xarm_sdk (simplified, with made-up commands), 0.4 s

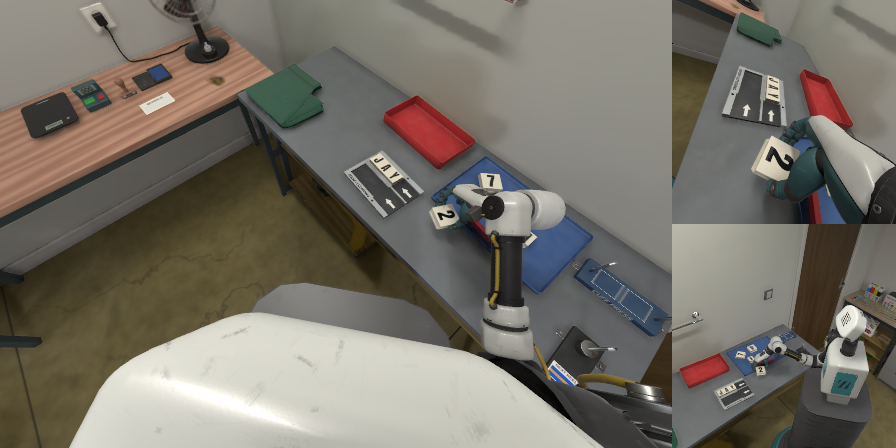R 441 -227 83, -6 16 -98, 93 38 1, 56, tips 15 10 124, 23 81 125, 7 81 125, -10 43 56, -22 42 51. Base. Head 10 62. Camera 67 8 683, 44 8 -89, 17 -98 -1
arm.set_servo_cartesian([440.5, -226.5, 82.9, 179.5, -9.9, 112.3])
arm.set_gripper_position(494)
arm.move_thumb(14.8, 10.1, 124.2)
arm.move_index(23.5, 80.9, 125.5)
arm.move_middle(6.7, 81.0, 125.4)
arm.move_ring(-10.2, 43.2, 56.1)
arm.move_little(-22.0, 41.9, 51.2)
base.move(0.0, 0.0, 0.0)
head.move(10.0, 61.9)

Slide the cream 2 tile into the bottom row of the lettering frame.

arm.set_servo_cartesian([437.9, -209.1, 82.8, 179.5, -10.0, 114.3])
arm.set_gripper_position(361)
arm.move_thumb(15.8, 23.1, 123.2)
arm.move_index(23.6, 75.6, 124.5)
arm.move_middle(6.6, 75.6, 124.4)
arm.move_ring(-10.7, 42.6, 56.5)
arm.move_little(-21.6, 41.9, 51.2)
